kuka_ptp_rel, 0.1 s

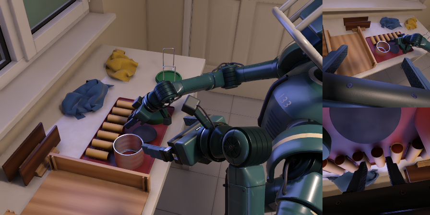R joints 54 23 -61 91 -155 77 -127, 603 -92 864, 64 3 -77, -6 100 -1, 38. L joints 30 67 28 142 -84 89 28, 347 259 1188, 75 -44 -50, -49 -87 4, 110. Torso joints 367. Base. Camera 202 749 1669, 25 -74 -62, -95 -32 0

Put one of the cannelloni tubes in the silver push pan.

R: PTP_REL {A1 -0.07, A2 -0.18, A3 -0.12, A4 -0.45, A5 -0.14, A6 -0.35, A7 -0.01}
